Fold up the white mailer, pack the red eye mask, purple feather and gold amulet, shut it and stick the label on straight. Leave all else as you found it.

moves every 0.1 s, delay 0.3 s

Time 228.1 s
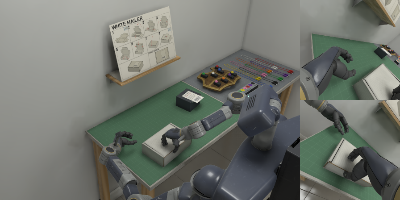C535 R522779536492599509431488571047t515517624i524579625m506578625r490541564l478539558e605730563 L474781553577544547552500414032t515477625i524430625m506430625r490460566l478461560e486766439

R521490534509499510500t499493502i501501501m500501502r500499503l500500503e547499507 L504479479502519520500e495488502
R525497543511498512500t499500500i500499500m500499500e562504504 L506484480502520522500e490480502
R527500547511498513500t499492502i501503501m500502501r500500502l500500502e569511497 L507486480502521522500
R527500546511498514500r499500501l500500501e569514489 L506485479502521522500
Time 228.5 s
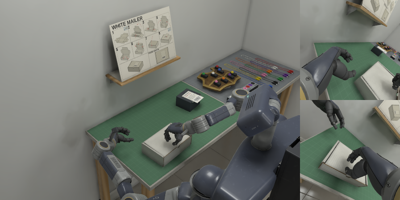C535 R525771540488599512431483570018t516534622i523566624m506567624r490541562l479540556e612726565 L470769545576552539541507409036t515479625i524428625m506428625r490460566l478461560e481759436

R522500536510498511500t500495501 L506489483501517517500
R511499517r500500501 L503494491501509508500
R502500504 L501499497500502502500
hold
